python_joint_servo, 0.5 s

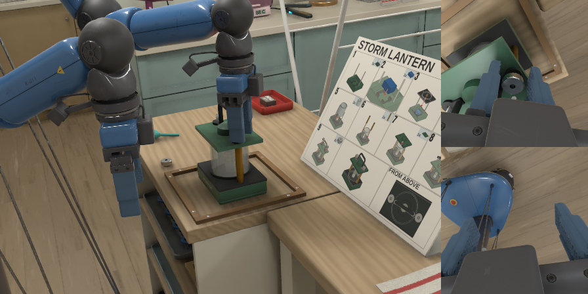R joints 27 -13 128 0 -114 -27, 312 -334 160, 1 0 -100, 0 -100 0, 94. L joints -37 31 68 0 -99 11, 510 -111 145, 1 0 -100, -45 -89 0, 35. Torso joints 841. Base. Camera 404 -1068 539, 6 91 -40, 99 -10 -8
right.servo_j([0.474, -0.228, 2.234, 0.001, -1.994, -0.476])
right.gripper.move(0.094)
left.servo_j([-0.653, 0.544, 1.191, -0.005, -1.730, 0.185])
left.gripper.move(0.035)
torso.move(0.841)
base.move(0.000, 0.000, 0.000)

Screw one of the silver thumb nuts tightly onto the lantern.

left.servo_j([-0.664, 0.545, 1.189, -0.003, -1.737, -0.525])
left.gripper.move(0.017)
